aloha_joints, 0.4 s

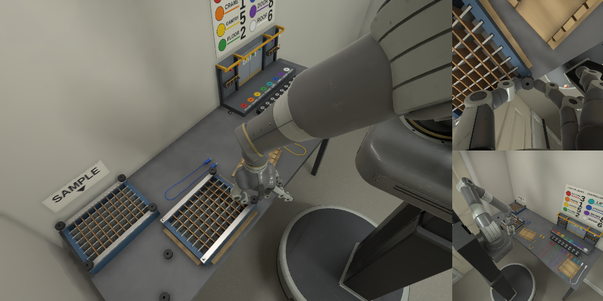R joints -81 56 -45 129 73 42 90, 362 247 870, 0 0 -100, -65 -76 0, 21, tips 0 -24 176, 30 94 176, 0 21 177, -30 108 170. Torso joints 885. Base. Camera 165 565 1556, 43 -47 -77, -79 -61 -7
[-1.419, 0.982, -0.782, 2.249, 1.282, 0.733, 1.564, 0.14, 0.000, -0.024, 0.176, 0.030, 0.094, 0.176, 0.000, 0.021, 0.177, -0.030, 0.108, 0.170, 0.885, 0.000, 0.000, 0.000]

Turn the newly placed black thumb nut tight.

[-1.376, 0.951, -0.739, 2.250, 1.269, 0.682, 1.290, 0.19, 0.000, -0.028, 0.176, 0.030, 0.095, 0.176, 0.000, 0.025, 0.178, -0.030, 0.108, 0.170, 0.885, 0.000, 0.000, 0.000]
